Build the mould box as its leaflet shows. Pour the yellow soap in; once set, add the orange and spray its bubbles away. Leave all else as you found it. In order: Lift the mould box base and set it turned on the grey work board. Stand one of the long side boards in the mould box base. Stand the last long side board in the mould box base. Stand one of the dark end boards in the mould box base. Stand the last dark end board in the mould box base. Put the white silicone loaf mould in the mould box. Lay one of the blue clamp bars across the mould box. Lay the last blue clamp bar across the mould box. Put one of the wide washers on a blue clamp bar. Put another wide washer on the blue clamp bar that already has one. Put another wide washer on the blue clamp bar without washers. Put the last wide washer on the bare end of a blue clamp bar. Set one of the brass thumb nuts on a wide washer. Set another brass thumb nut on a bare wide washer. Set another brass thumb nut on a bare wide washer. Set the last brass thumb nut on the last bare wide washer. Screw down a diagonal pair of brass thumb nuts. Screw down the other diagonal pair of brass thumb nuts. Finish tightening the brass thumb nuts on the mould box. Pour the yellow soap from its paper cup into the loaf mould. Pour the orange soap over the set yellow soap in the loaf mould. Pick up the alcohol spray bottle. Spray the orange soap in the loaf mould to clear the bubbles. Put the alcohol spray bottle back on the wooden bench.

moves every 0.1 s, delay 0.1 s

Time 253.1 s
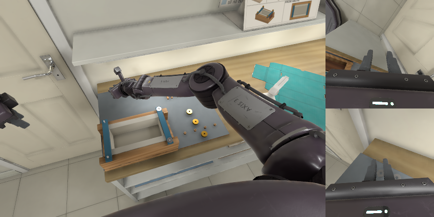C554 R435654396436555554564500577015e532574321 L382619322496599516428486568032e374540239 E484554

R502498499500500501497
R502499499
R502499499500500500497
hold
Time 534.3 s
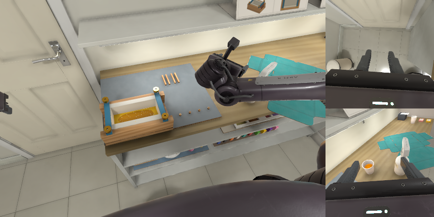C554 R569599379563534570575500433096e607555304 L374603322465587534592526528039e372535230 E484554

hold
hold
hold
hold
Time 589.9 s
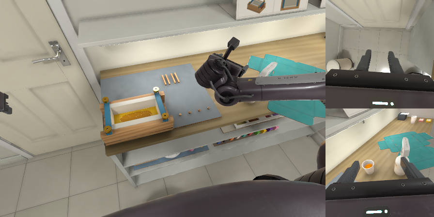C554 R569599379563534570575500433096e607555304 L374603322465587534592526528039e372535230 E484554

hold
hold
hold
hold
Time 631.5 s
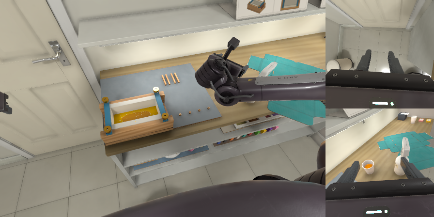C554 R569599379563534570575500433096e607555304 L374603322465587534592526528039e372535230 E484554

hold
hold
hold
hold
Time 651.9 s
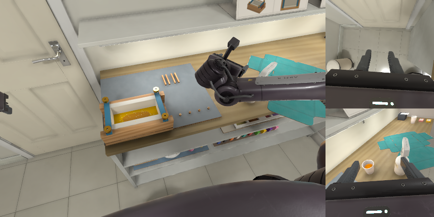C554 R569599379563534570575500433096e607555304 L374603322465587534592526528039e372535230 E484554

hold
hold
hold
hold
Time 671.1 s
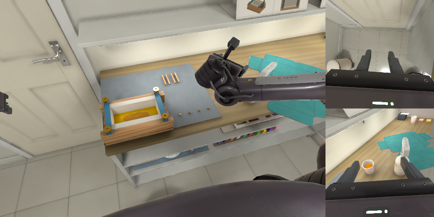C554 R569599379563534570575500433096e607555304 L374603322465587534592526528039e372535230 E484554

hold
hold
hold
hold
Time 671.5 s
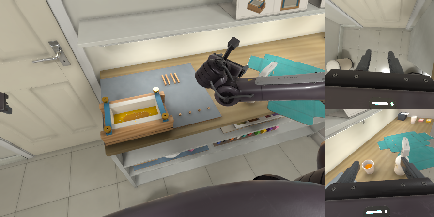C554 R569599379563534570575500433096e607555304 L374603322465587534592526528039e372535230 E484554

hold
hold
hold
hold
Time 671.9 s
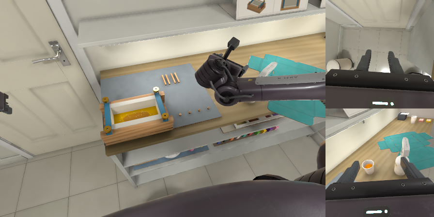C554 R569599379563534570575500433096e607555304 L374603322465587534592526528039e372535230 E484554

hold
hold
hold
hold
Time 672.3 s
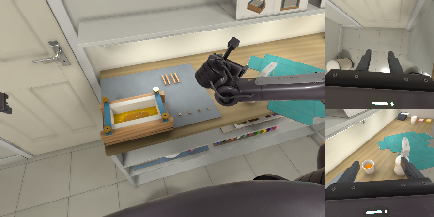C554 R569599379563534570575500433096e607555304 L374603322465587534592526528039e372535230 E484554

hold
hold
hold
hold
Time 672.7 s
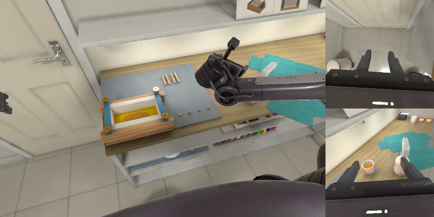C554 R569599379563534570575500433096e607555304 L374603322465587534592526528039e372535230 E484554

hold
hold
hold
hold
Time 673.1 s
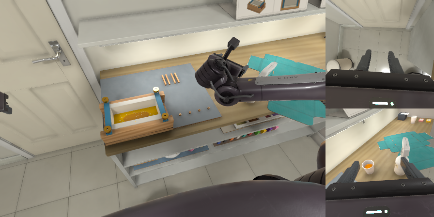C554 R569599379563534570575500433096e607555304 L374603322465587534592526528039e372535230 E484554

hold
hold
hold
hold
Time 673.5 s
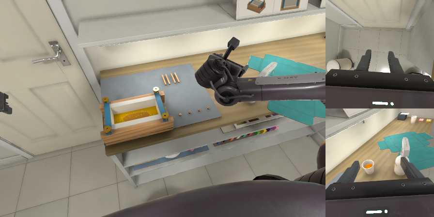C554 R569599379563534570575500433096e607555304 L374603322465587534592526528039e372535230 E484554

hold
hold
hold
hold
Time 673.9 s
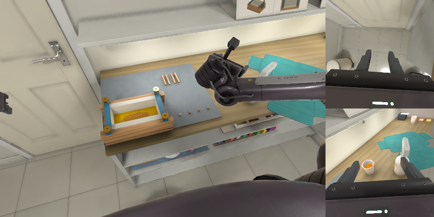C554 R569599379563534570575500433096e607555304 L374603322465587534592526528039e372535230 E484554

hold
hold
hold
hold
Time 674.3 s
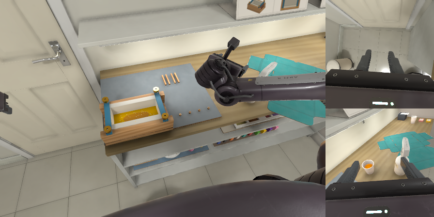C554 R569599379563534570575500433096e607555304 L374603322465587534592526528039e372535230 E484554

hold
hold
hold
hold
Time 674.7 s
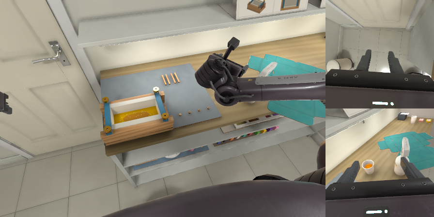C554 R569599379563534570575500433096e607555304 L374603322465587534592526528039e372535230 E484554

hold
hold
hold
hold
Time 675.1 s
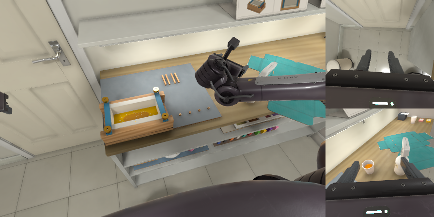C554 R569599379563534570575500433096e607555304 L374603322465587534592526528039e372535230 E484554

hold
hold
hold
hold
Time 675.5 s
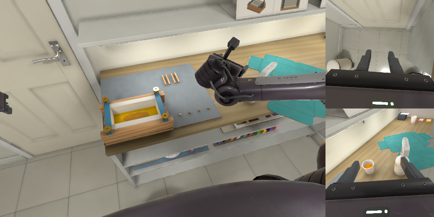C554 R569599379563534570575500433096e607555304 L374603322465587534592526528039e372535230 E484554

hold
hold
hold
hold
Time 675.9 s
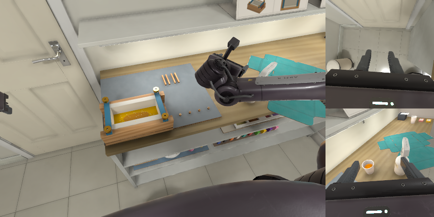C554 R569599379563534570575500433096e607555304 L374603322465587534592526528039e372535230 E484554

hold
hold
hold
hold
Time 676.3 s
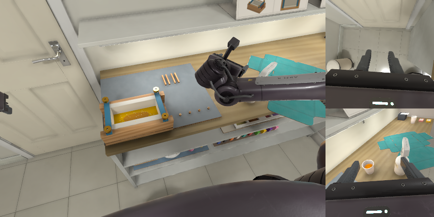C554 R569599379563534570575500433096e607555304 L374603322465587534592526528039e372535230 E484554

hold
hold
hold
hold
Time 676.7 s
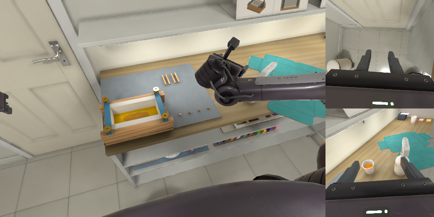C554 R569599379563534570575500433096e607555304 L374603322465587534592526528039e372535230 E484554

hold
hold
hold
hold
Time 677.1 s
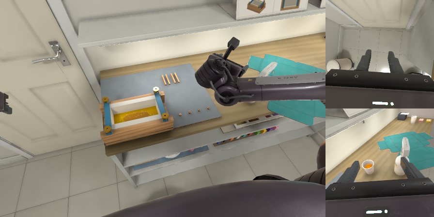C554 R569599379563534570575500433096e607555304 L374603322465587534592526528039e372535230 E484554

hold
hold
hold
hold
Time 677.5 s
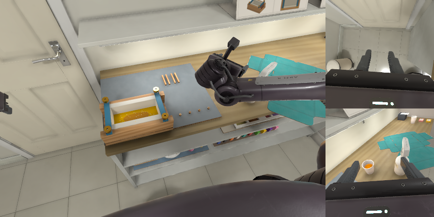C554 R569599379563534570575500433096e607555304 L374603322465587534592526528039e372535230 E484554

hold
hold
hold
hold
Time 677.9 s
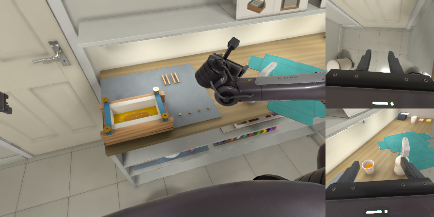C554 R569599379563534570575500433096e607555304 L374603322465587534592526528039e372535230 E484554

hold
hold
hold
hold
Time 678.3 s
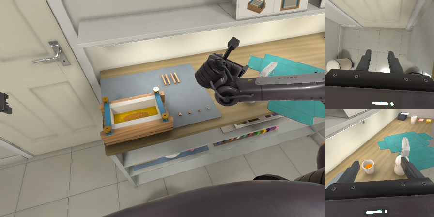C554 R569599379563534570575500433096e607555304 L374603322465587534592526528039e372535230 E484554

hold
hold
hold
hold
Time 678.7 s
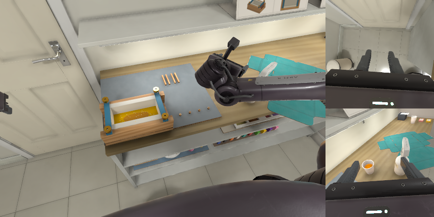C554 R569599379563534570575500433096e607555304 L374603322465587534592526528039e372535230 E484554

hold
hold
hold
hold
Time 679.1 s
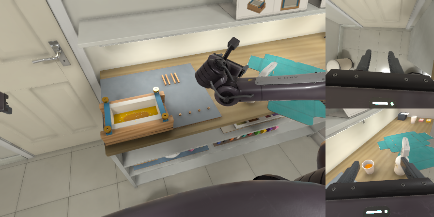C554 R569599379563534570575500433096e607555304 L374603322465587534592526528039e372535230 E484554

hold
hold
hold
hold
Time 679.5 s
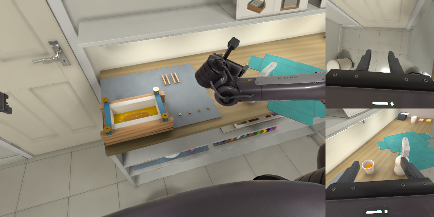C554 R569599379563534570575500433096e607555304 L374603322465587534592526528039e372535230 E484554

hold
hold
hold
hold
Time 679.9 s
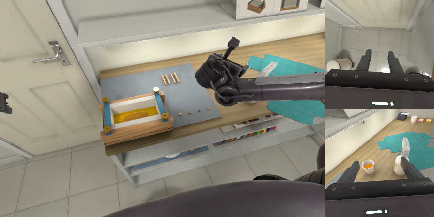C554 R569599379563534570575500433096e607555304 L374603322465587534592526528039e372535230 E484554

hold
hold
hold
hold
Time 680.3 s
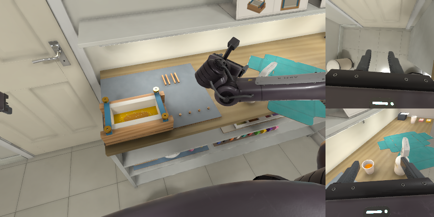C554 R569599379563534570575500433096e607555304 L374603322465587534592526528039e372535230 E484554

hold
hold
hold
hold
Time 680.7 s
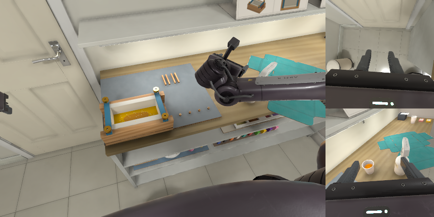C554 R569599379563534570575500433096e607555304 L374603322465587534592526528039e372535230 E484554

hold
hold
hold
hold
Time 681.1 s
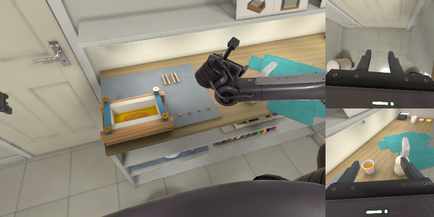C554 R569599379563534570575500433096e607555304 L374603322465587534592526528039e372535230 E484554

hold
hold
hold
hold
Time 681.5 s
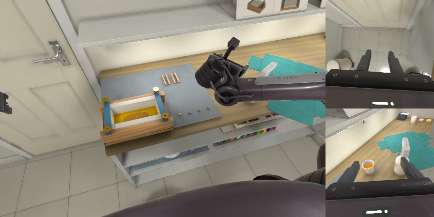C554 R569599379563534570575500433096e607555304 L374603322465587534592526528039e372535230 E484554

hold
hold
hold
hold
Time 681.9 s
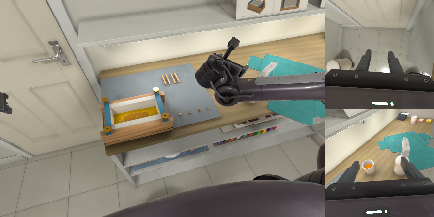C554 R569599379563534570575500433096e607555304 L374603322465587534592526528039e372535230 E484554

hold
hold
hold
hold
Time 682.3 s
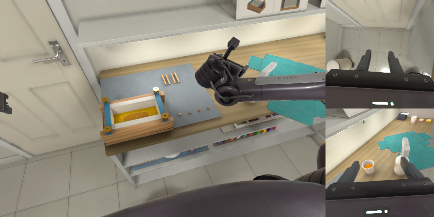C554 R569599379563534570575500433096e607555304 L374603322465587534592526528039e372535230 E484554

hold
hold
hold
hold
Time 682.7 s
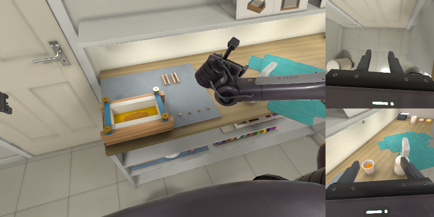C554 R569599379563534570575500433096e607555304 L374603322465587534592526528039e372535230 E484554

hold
hold
hold
hold
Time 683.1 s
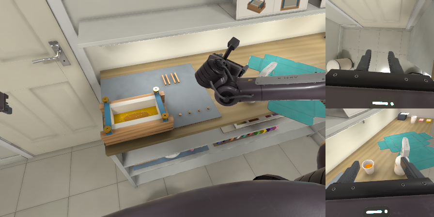C554 R569599379563534570575500433096e607555304 L374603322465587534592526528039e372535230 E484554

hold
hold
hold
hold
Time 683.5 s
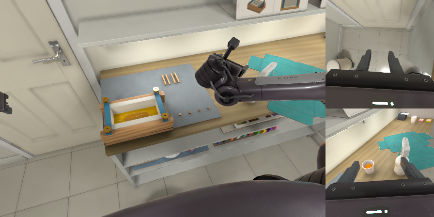C554 R569599379563534570575500433096e607555304 L374603322465587534592526528039e372535230 E484554

hold
hold
hold
hold
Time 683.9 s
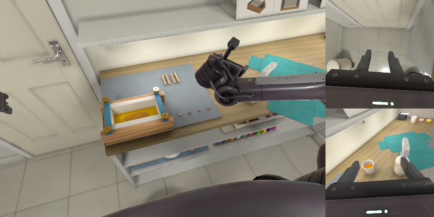C554 R569599379563534570575500433096e607555304 L374603322465587534592526528039e372535230 E484554

hold
hold
hold
hold
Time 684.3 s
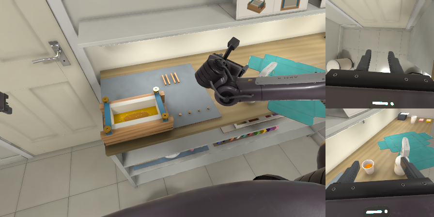C554 R569599379563534570575500433096e607555304 L374603322465587534592526528039e372535230 E484554

hold
hold
hold
hold
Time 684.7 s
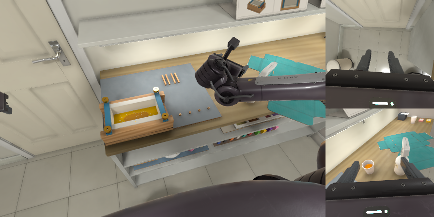C554 R569599379563534570575500433096e607555304 L374603322465587534592526528039e372535230 E484554

hold
hold
hold
hold
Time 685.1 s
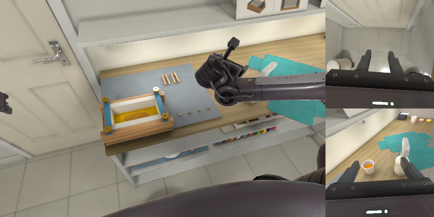C554 R569599379563534570575500433096e607555304 L374603322465587534592526528039e372535230 E484554

hold
hold
hold
hold
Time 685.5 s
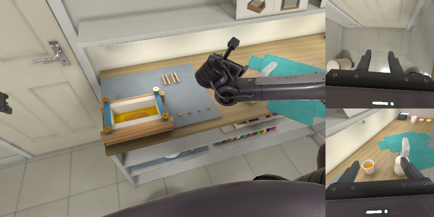C554 R569599379563534570575500433096e607555304 L374603322465587534592526528039e372535230 E484554

hold
hold
hold
hold
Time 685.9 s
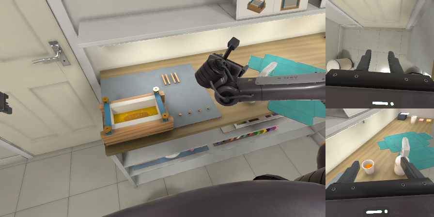C554 R569599379563534570575500433096e607555304 L374603322465587534592526528039e372535230 E484554

hold
hold
hold
hold
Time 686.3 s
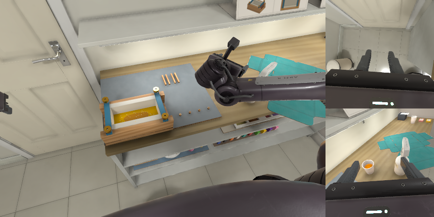C554 R569599379563534570575500433096e607555304 L374603322465587534592526528039e372535230 E484554

hold
hold
hold
hold
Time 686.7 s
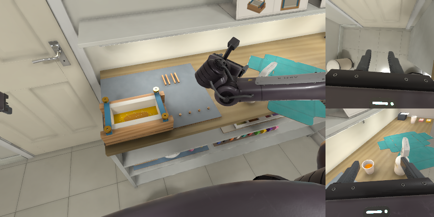C554 R569599379563534570575500433096e607555304 L374603322465587534592526528039e372535230 E484554

hold
hold
hold
hold
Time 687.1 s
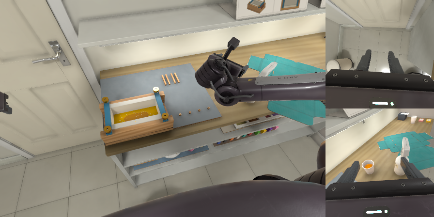C554 R569599379563534570575500433096e607555304 L374603322465587534592526528039e372535230 E484554

hold
hold
hold
hold
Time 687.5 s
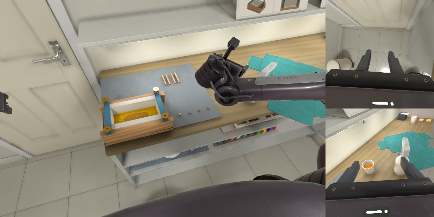C554 R569599379563534570575500433096e607555304 L374603322465587534592526528039e372535230 E484554

hold
hold
hold
hold
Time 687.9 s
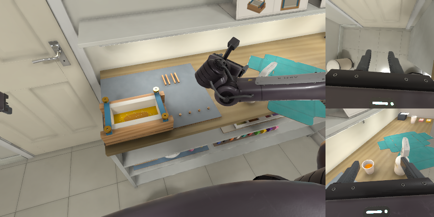C554 R569599379563534570575500433096e607555304 L374603322465587534592526528039e372535230 E484554

hold
hold
hold
hold
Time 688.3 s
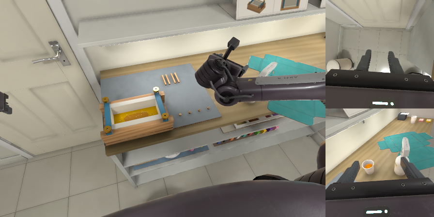C554 R569599379563534570575500433096e607555304 L374603322465587534592526528039e372535230 E484554

hold
hold
hold
hold
